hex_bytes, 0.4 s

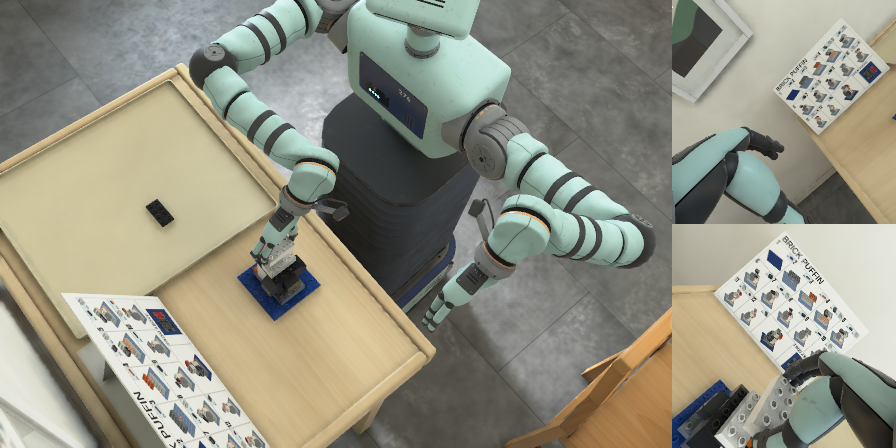R -23 1299 595, -1 100 0, -74 0 -67, 58, tips 12 4 105, 18 75 106, 4 76 105. L 261 1106 417, 0 100 0, 72 0 69, 81, tips 13 10 103, 18 -89 104, 3 -90 105. Base. Camera 2324, 6 89 45, 100 -7 0

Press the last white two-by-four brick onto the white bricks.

82F7D687380080E8307498178017FF8008008008008008008067FF7FF800800800000800800800800800800800800800800800800
